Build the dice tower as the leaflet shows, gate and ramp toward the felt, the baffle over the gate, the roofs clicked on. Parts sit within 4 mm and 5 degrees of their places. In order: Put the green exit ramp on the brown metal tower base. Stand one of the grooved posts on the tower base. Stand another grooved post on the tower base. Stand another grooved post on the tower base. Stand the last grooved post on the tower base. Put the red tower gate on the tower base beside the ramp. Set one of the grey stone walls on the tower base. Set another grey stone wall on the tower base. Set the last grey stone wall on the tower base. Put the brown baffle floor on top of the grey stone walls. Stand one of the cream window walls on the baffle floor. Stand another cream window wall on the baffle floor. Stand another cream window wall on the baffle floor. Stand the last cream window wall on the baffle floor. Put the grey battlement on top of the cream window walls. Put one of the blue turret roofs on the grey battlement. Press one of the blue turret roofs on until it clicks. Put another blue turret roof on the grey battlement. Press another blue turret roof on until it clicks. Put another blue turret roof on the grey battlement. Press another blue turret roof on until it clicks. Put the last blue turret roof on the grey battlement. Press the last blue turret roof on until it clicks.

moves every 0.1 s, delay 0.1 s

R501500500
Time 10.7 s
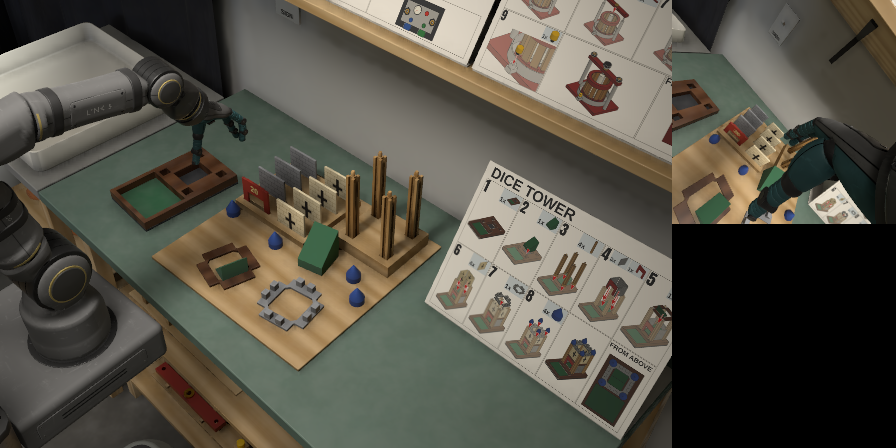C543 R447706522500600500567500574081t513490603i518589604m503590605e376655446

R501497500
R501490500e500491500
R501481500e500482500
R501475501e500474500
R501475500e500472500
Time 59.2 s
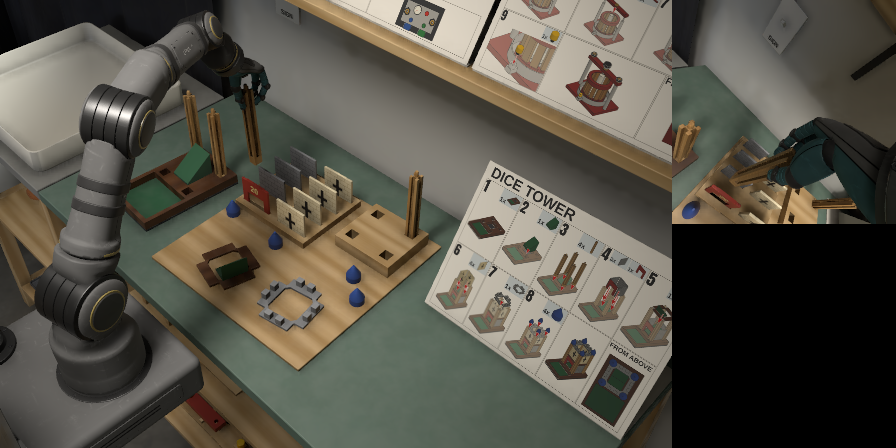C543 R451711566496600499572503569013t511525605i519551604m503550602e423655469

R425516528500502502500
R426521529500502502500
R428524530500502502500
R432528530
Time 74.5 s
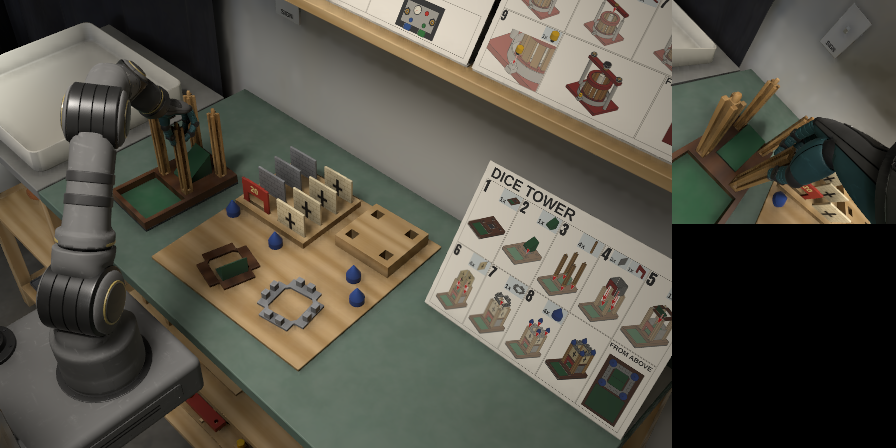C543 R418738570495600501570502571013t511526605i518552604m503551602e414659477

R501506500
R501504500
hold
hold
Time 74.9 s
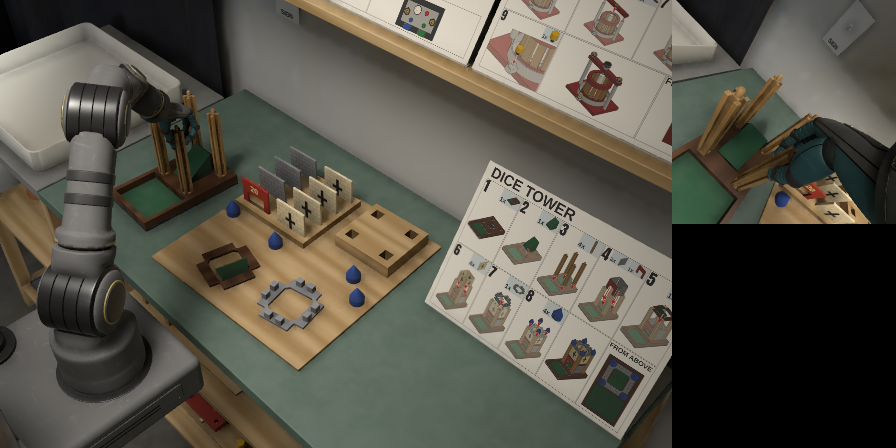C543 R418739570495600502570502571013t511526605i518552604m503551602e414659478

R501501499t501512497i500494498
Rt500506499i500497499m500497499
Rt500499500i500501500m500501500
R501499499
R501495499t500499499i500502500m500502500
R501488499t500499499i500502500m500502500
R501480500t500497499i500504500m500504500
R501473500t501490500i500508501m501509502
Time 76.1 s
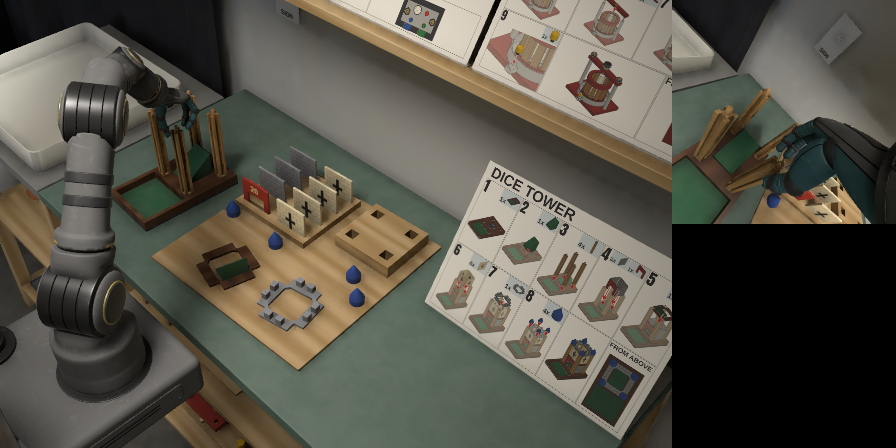C543 R419726570495600502570502571033t512516605i519562605m505562605e414656474

R539492488500499499500t501501500m501499500
R553504484499499499500
R564517480499498498500
R569528479499498498500
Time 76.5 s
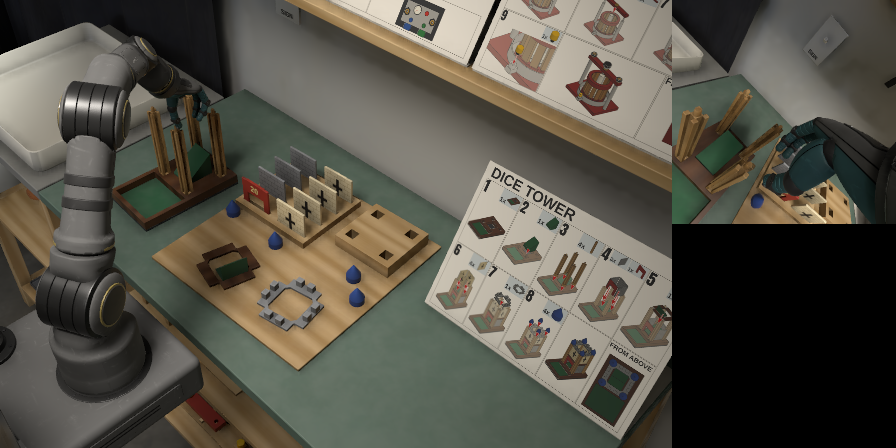C543 R430724567496600501570502572031t513517605i520561605m506561605e418654470

R567539480499498497500e523504498
R560547482
R546551485499499498500
R532549489
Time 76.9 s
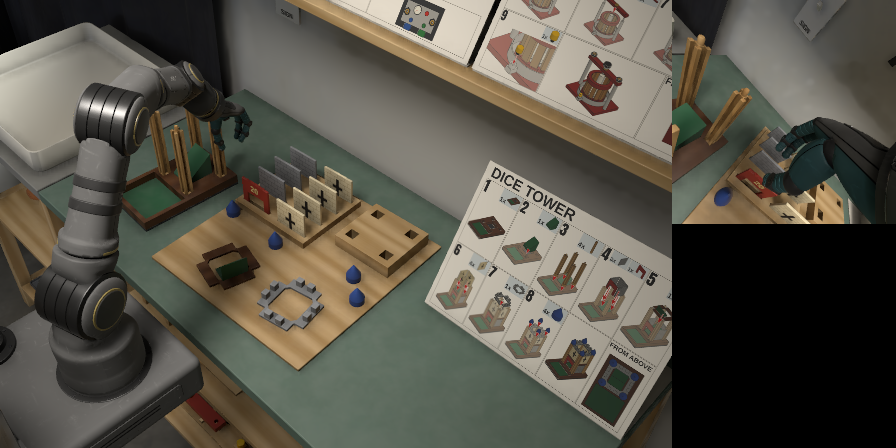C543 R451737561499600500568501573031t513517605i520561605m506561605e425656470

R518541494500499499500
R509531497
R504519499
hold
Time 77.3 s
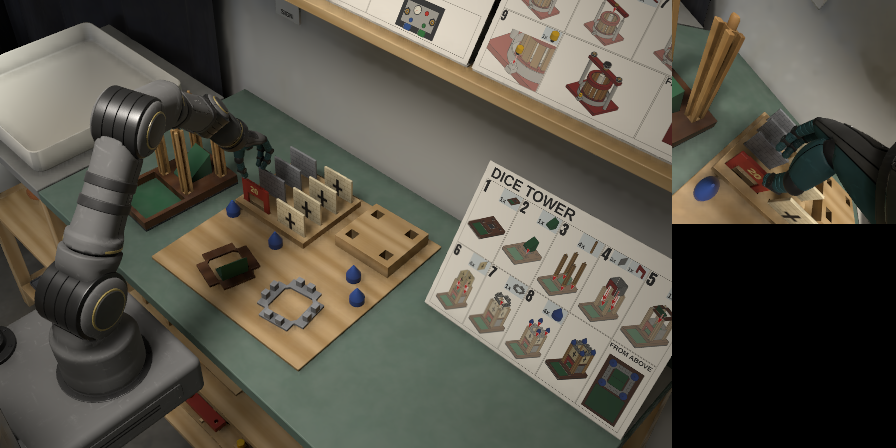C543 R457750558500600500568500574031t513517605i520561605m506561605e426659474

hold
hold
hold
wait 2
R500509499t500506499i500496500m500496500
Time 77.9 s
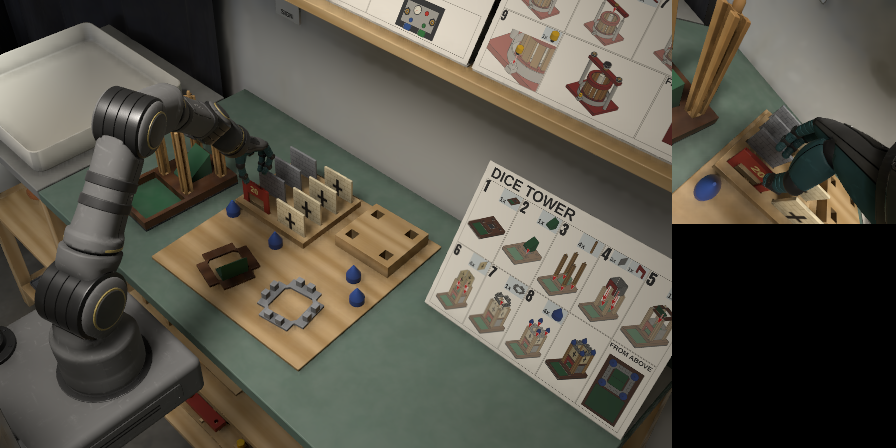C543 R457751559500600500568500574031t513517605i520561605m506561605e426660474

R500518499
R499524499t500505500i500496500m500496500
R500522500t500503500i500496500m500495500
R500515500t500503500i500496500
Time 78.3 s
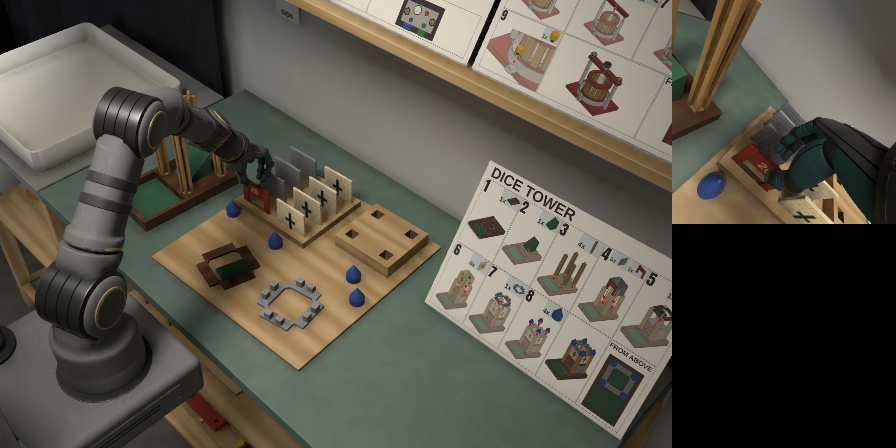C543 R457758558500600500568500574021t513523604i520557605m506556605e426662478

Rt500499500i500499500m499500500
Rt500504499i500498499m500499499
Rt500501500i500498500m500498500
Ri500499500m500499500
Rt500504499i500498500m500498500
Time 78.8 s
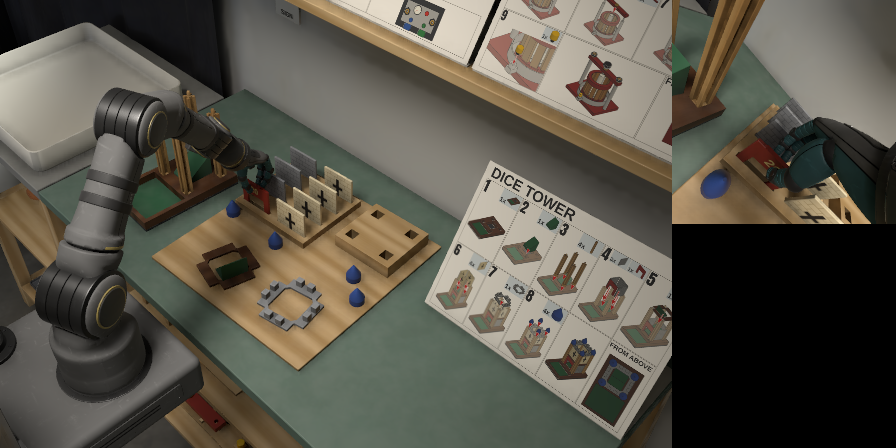C543 R457760559500600500568500574015t513525604i520553605m505553605e425663479

Rt499503500i499498500m499498500
Rt499504500i498495499m499496498
Rt500503500m499496498
Rt500504500i499495499m499496498
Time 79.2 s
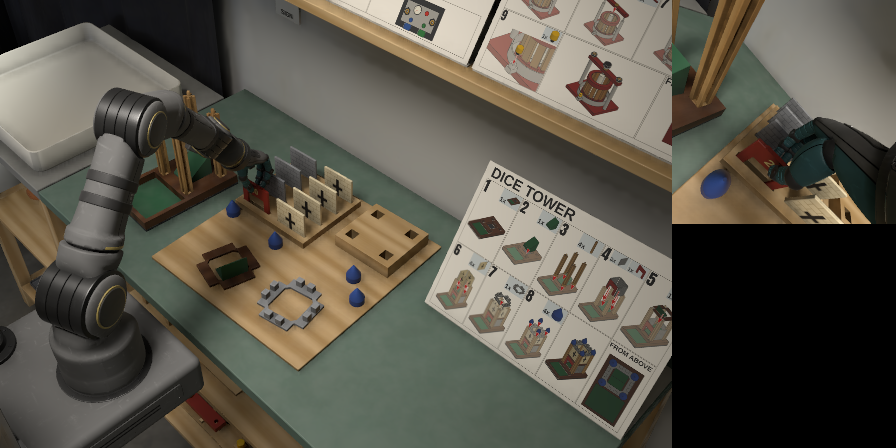C543 R457760559500600500568500574008t513529604i518549604m504550603e425663479

Rt501505499i500495498m499496498
Rt501505499i500495498m500496498
Rt501506499m500496498
Rt500506498i499496498m500496497
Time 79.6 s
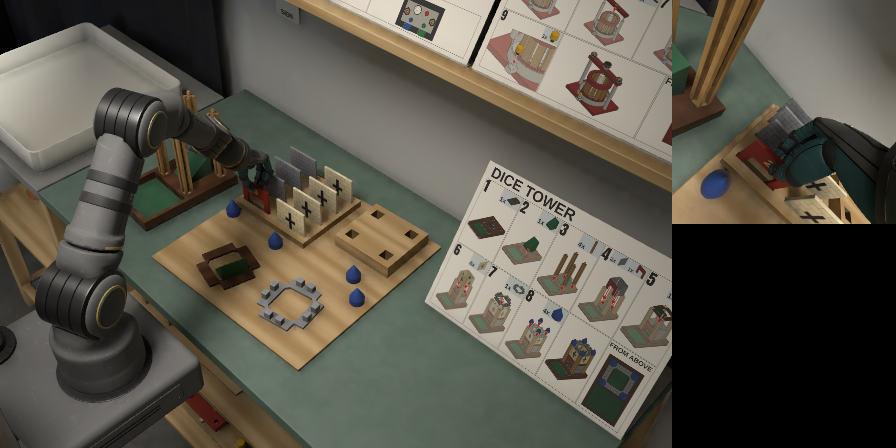C543 R457760559500600500568500574003t513531604i518546603m504546602e425663479

Rt500507498m500496498
hold
hold
R501495499
R501489499
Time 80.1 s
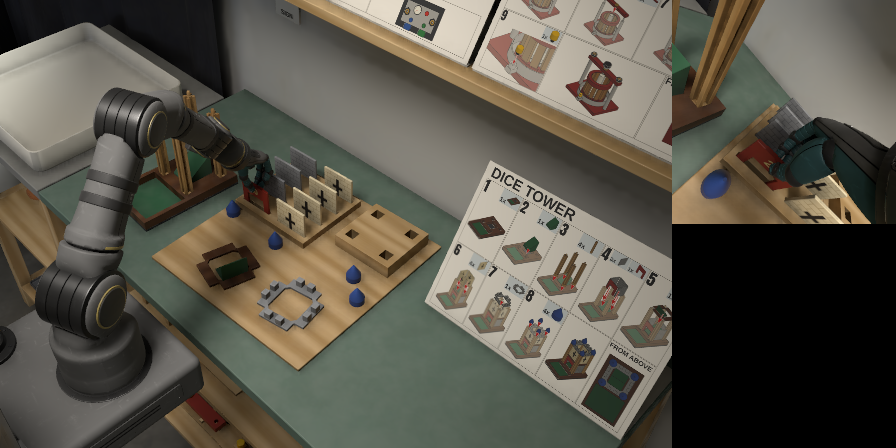C543 R457759559500600500568500574002t513531604i517546603m504546601e425663479

R501480499
R500471500
R498459501
R493447503
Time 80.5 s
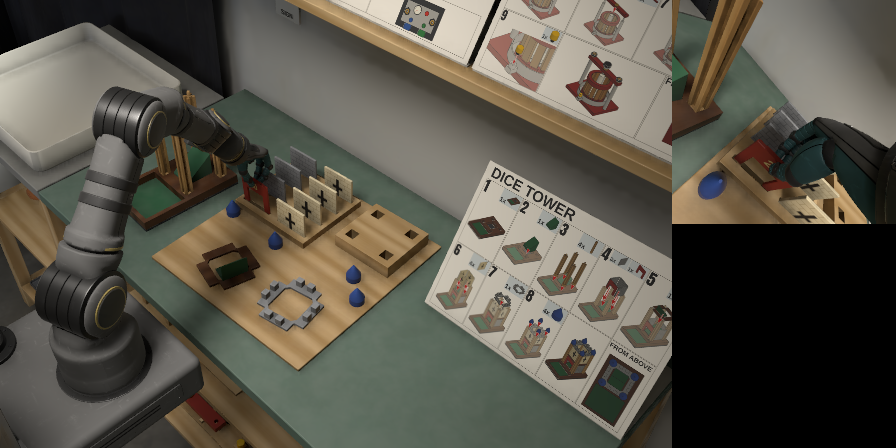C543 R457753559500600500568500573002t513531604i517546603m504545601e426660475

R485435506499501501500
R476428510499501502500
R464426515498501503500
R456430519498502504500
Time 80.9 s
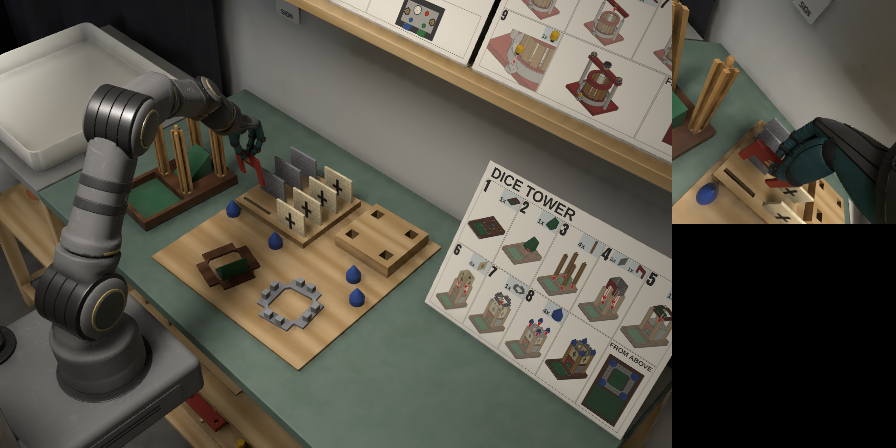C543 R452733561499600499569501573002t513531604i517546603m504545601e423655468

R446437523498502504500
R440446525
R435457527499501503500
R433469528499501503500
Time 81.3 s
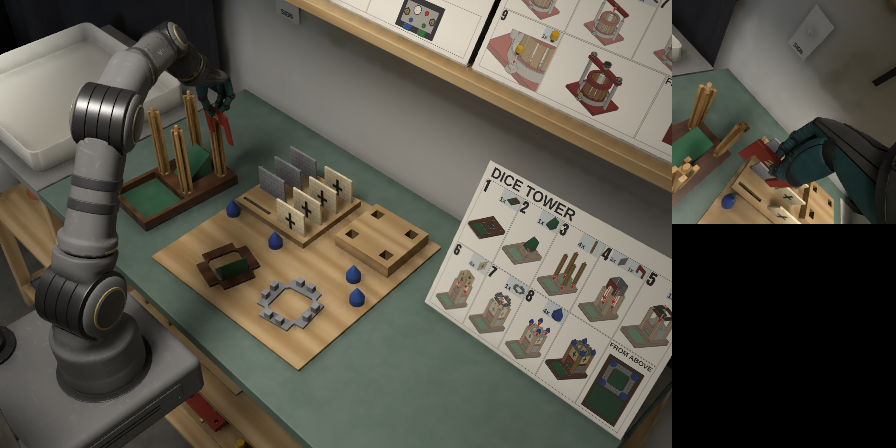C543 R435713568495600498570505572002t513531604i517546603m504545601e418655471

R439483526
R448495522499501502500
R464505515
R478510509500501501500
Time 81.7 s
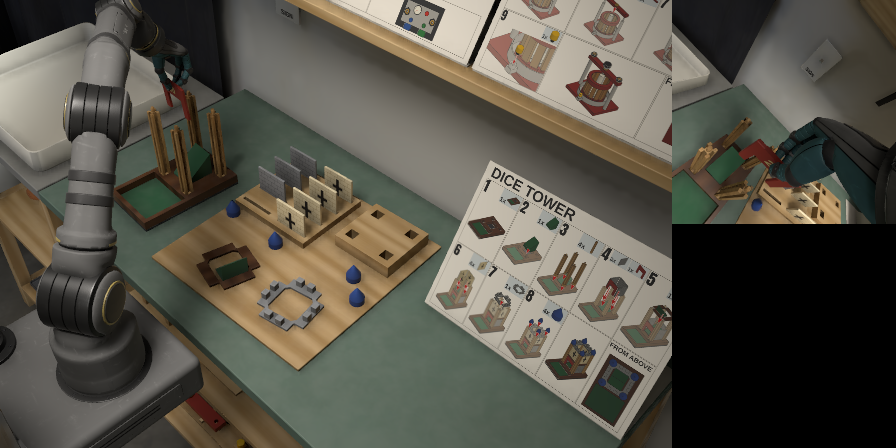C543 R415707577493600496570508571002t513531604i517546603m504545601e413661480

R490509504
hold
R500502500
hold
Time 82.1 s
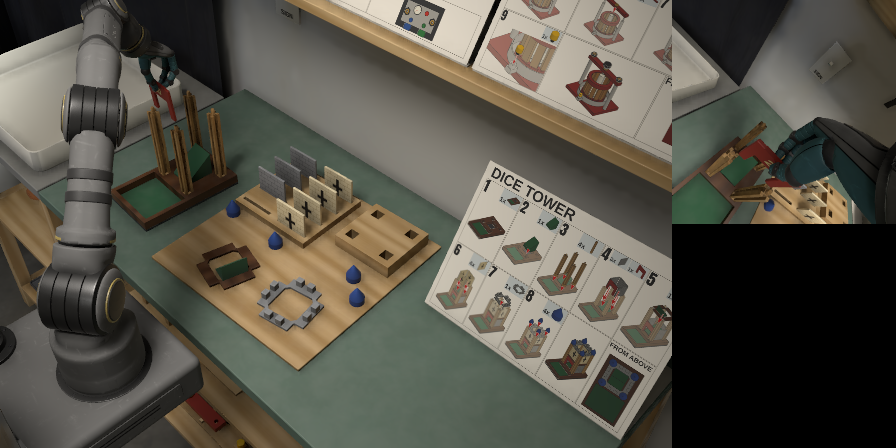C543 R411710578492600496571508570002t513531604i517546603m504545601e411663482

hold
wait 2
R501500499499500501500
R501503500497500503500
R501505500495501505500
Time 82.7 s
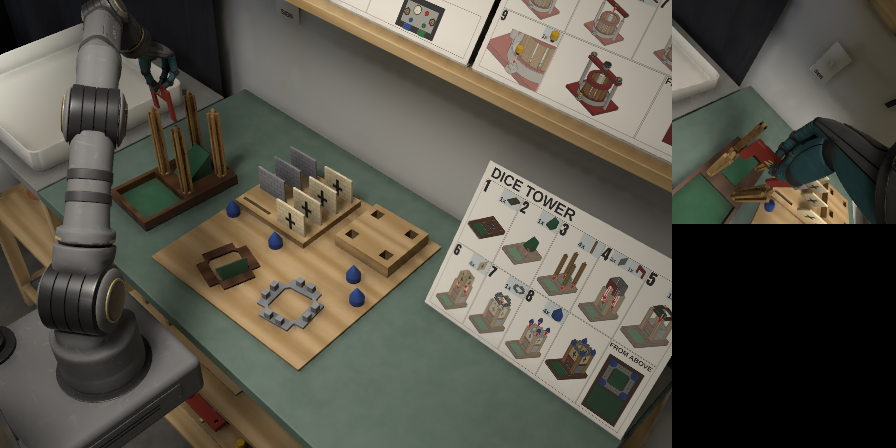C543 R411711578491600496571509570002t513531604i517546603m504545601e412663482

R502507500495501505500
R502507499
R502507499
R501507499
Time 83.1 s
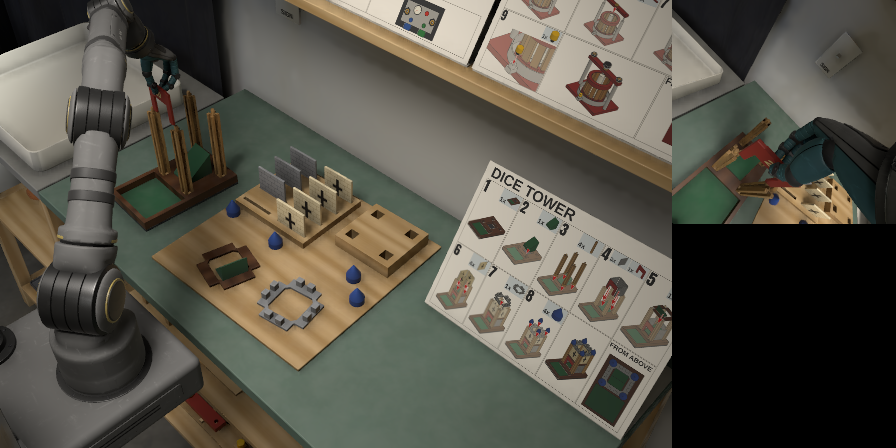C543 R411713578487599491571515569002t513531604i517546603m504545601e412665484

R501507499e504502502
R501507499
R501506500
hold
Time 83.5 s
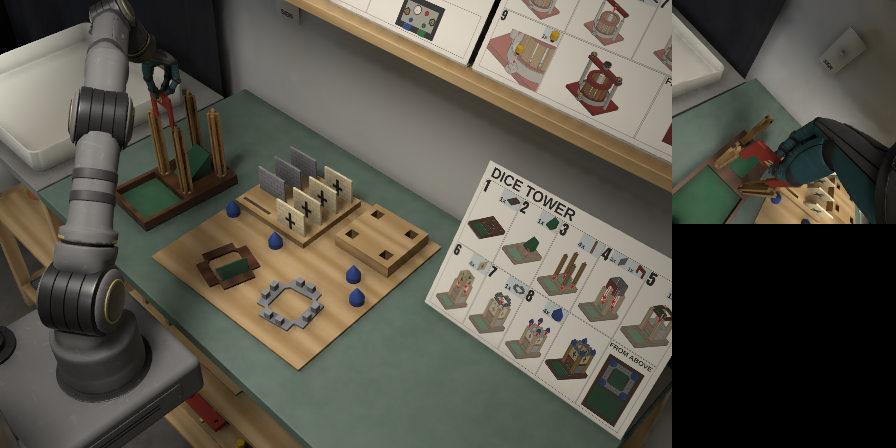C543 R411715578487599491571515569002t513531604i517546603m504545601e413666484

hold
hold
hold
R501509499
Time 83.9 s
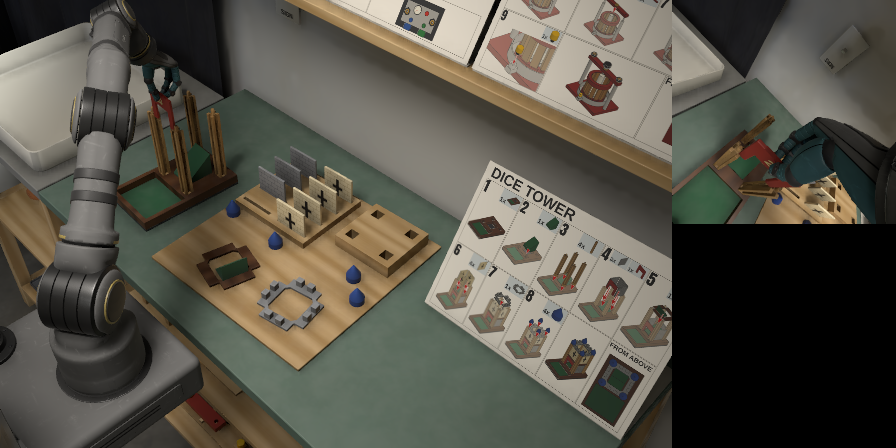C543 R411716578487599491571515569002t513531604i517546603m504545601e413666485

R501519499
R501533499
R501542499
R502549499
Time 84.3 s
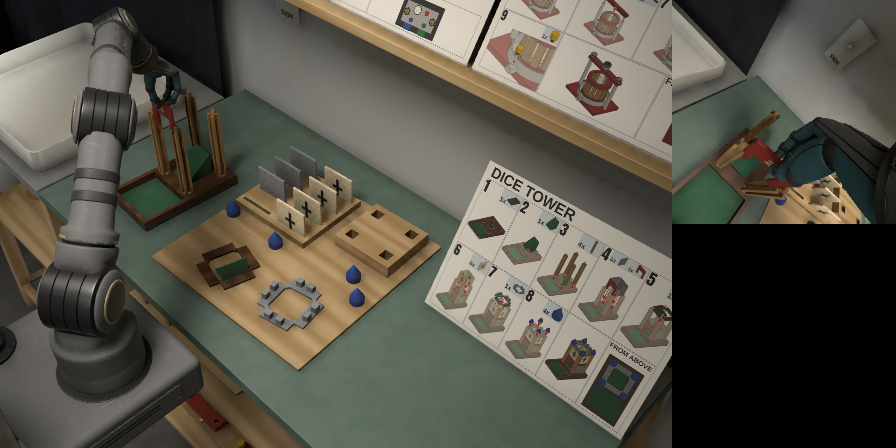C543 R411724578487599491571515569002t513531604i517546603m504545601e414666485

R502552499
R501552499
R501551499
R501548499
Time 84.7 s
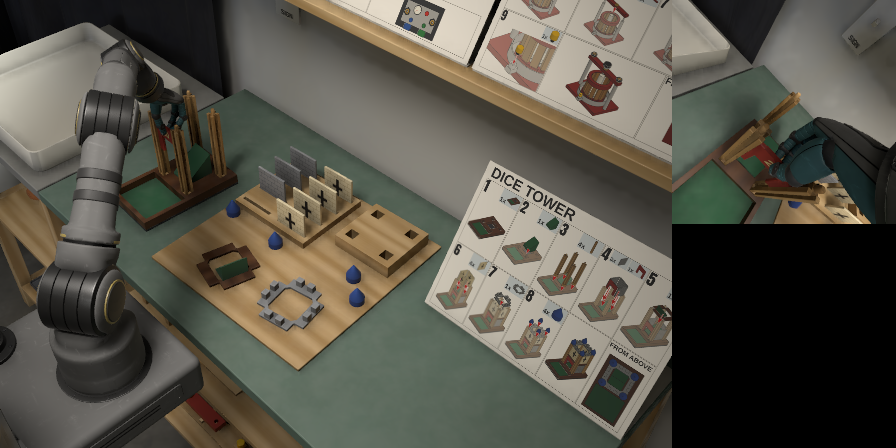C543 R411743578487599491571515569002t513531604i517546603m504545601e414670488

R501543499
R501533499
R501524498
R501513499500500500500
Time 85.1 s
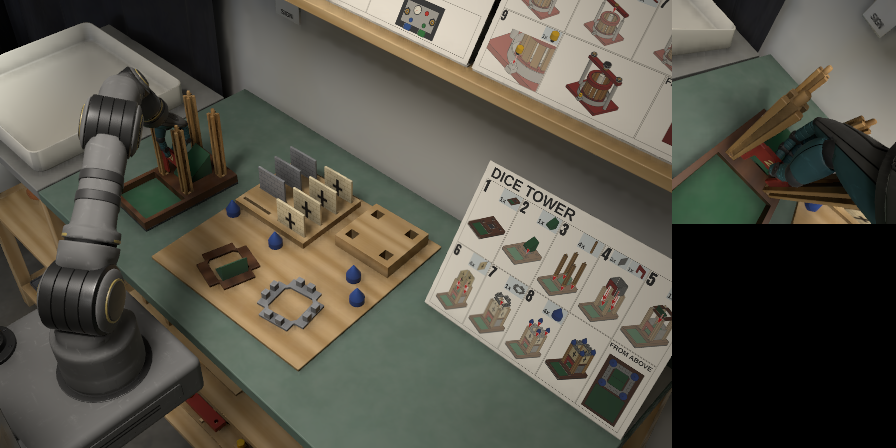C543 R411754578487599491571515569002t513531604i517546603m504545601e414673490

hold
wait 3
R501501499t500504499i500498499m500499499
R501502499t500501500i500500501m500500501
R501501499t500499500i500501500m500501500
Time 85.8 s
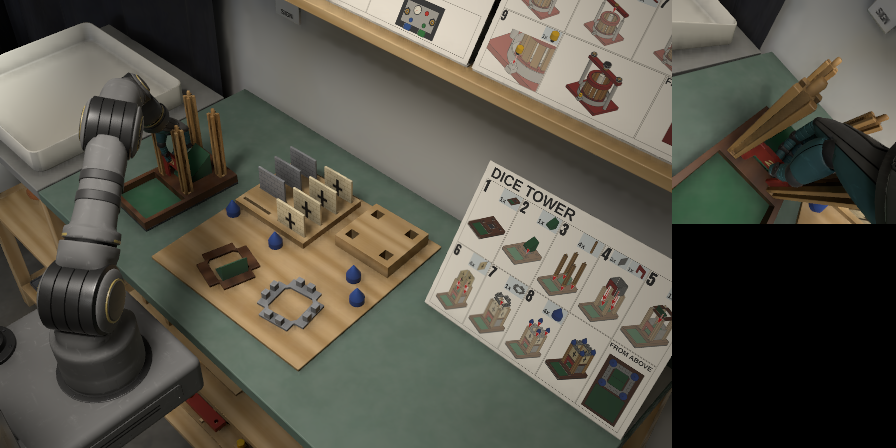C543 R411755578487599491571515569002t513530604i517545603m504545601e414674491

R501498499t500499500i500502500m500502500
R501487499t500498500i500502500m500503500
R501475500i500503500
R501458500t500497500
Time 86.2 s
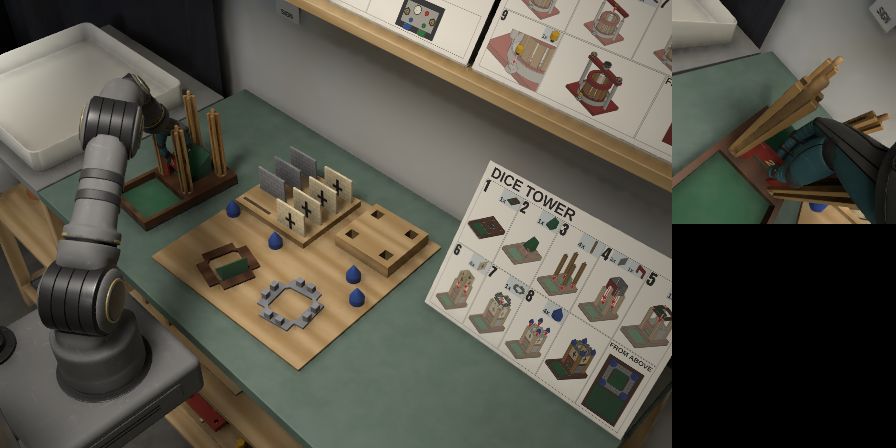C543 R411754578487599491571516569007t513528605i517548603m504547601e414673490

R500445500t500496500i501504501m501503502
R500435499i502503502m501504503
R501433499i502504502m501505503e503486489
R501439499
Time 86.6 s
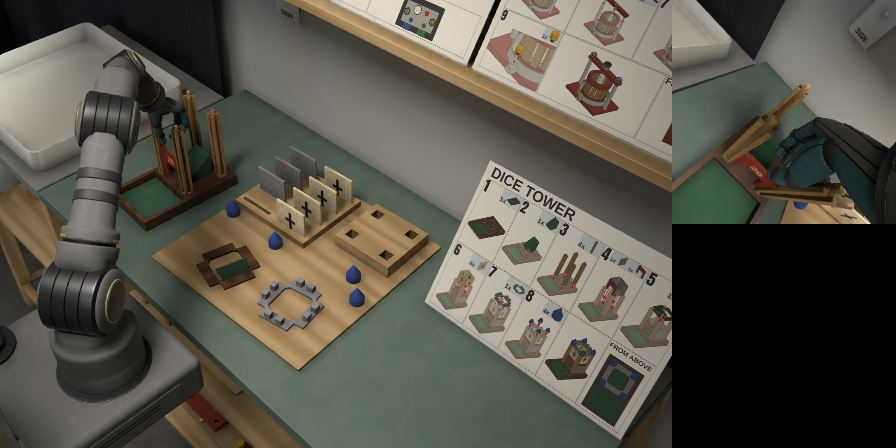C543 R411734578487599491571515569015t512525605i519552605m505552604e414668486

R502449499
R501466499m501501501
hold
Ri500501500m500501500
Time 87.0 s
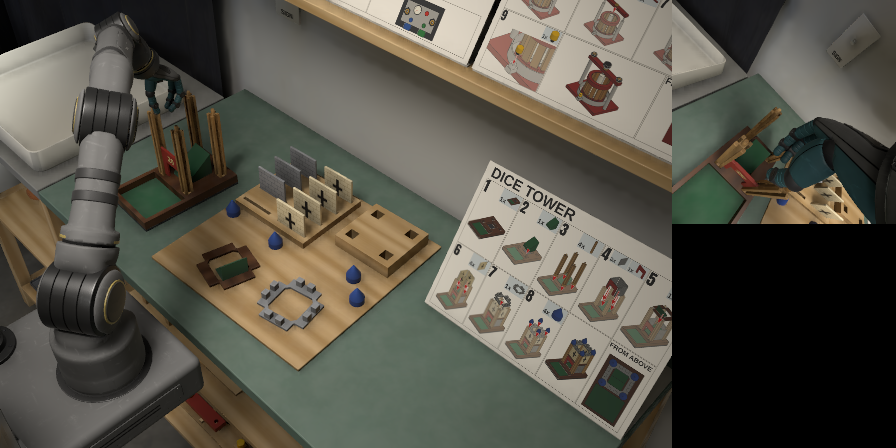C543 R411721578487599491571515569017t512524605i520554605m505554605e414666485

hold
hold
hold
B500502500
B500510500
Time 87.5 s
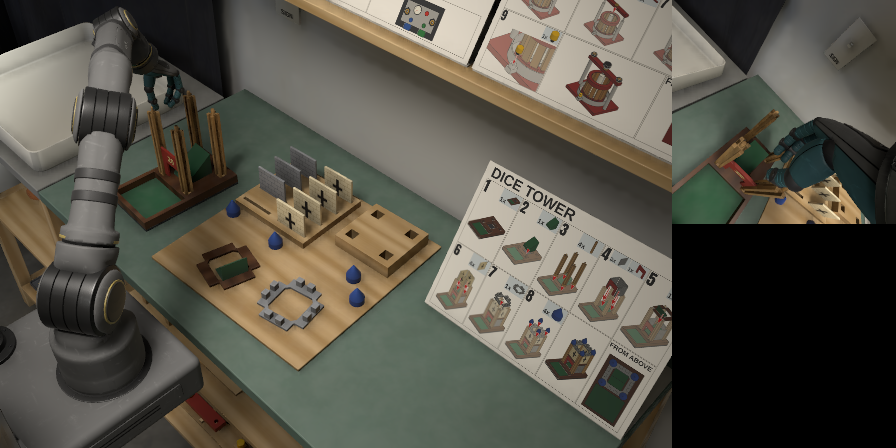C543 R411721578487599491571516569018t512524605i520555605m505555605e414666485

B500521500
B500532500
B500542500
B500552500
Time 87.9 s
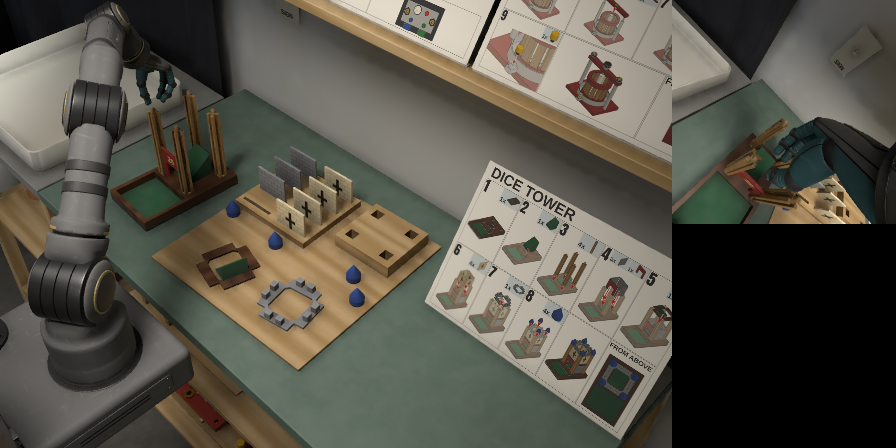C543 R403721586487599491571516569018t512524605i520555605m505555605e406666493

B499560500
B499567500
R500499500 B500571500
B500573501
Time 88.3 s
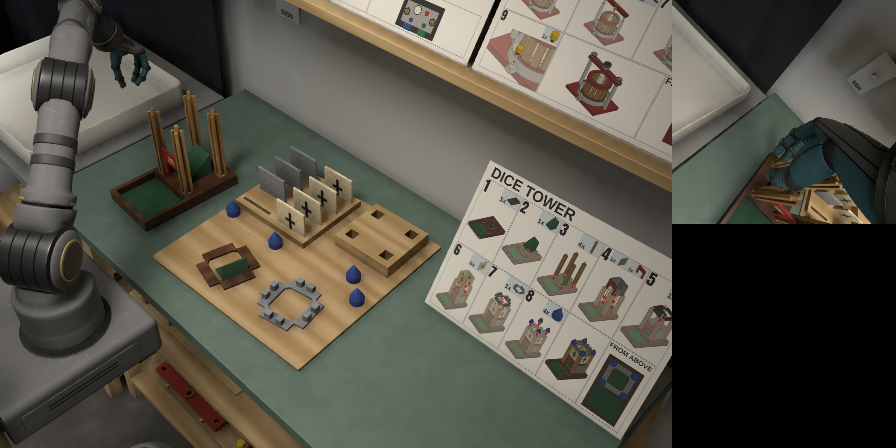C543 R385721604487599491571515569018t512524605i520555605m505555605e388666511

B500573501
B499572500
B500569500
B500564500
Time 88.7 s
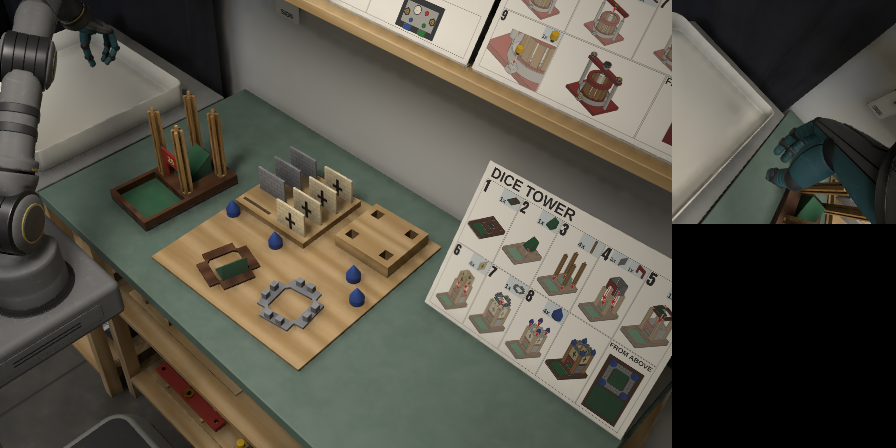C543 R365721625487599491571516569018t512524605i520555605m505555605e368666531

B500557500
B499548500
B499538500
B500527500
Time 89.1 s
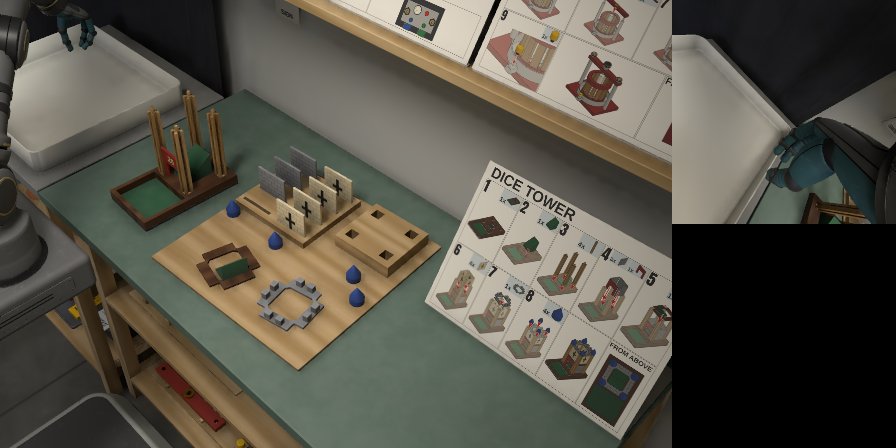C543 R350721639487599491571516569018t512524605i520555605m505555605e354666545

B500516500
hold
hold
hold
